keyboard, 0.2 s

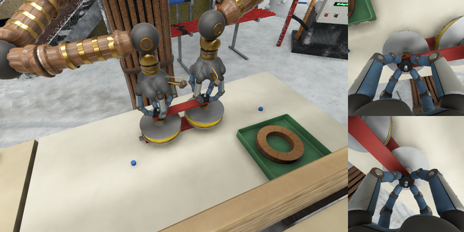R -92 482 494, 0 100 0, -90 0 -44, 41, tips 0 -30 178, 30 0 179, 0 30 178, -30 0 179. L 104 483 568, 0 100 0, -60 0 -80, 41, tips 0 30 178, 30 -1 178, 0 -30 178, -29 0 178. Base. Camera 627, -4 73 69, 100 6 0

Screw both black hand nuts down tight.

R> w1 q1 z4 index 1 0 0 middle 0 1 0 ring -2 0 0 L> q1 z3 index 2 0 0 middle 0 -2 0 ring -2 0 0
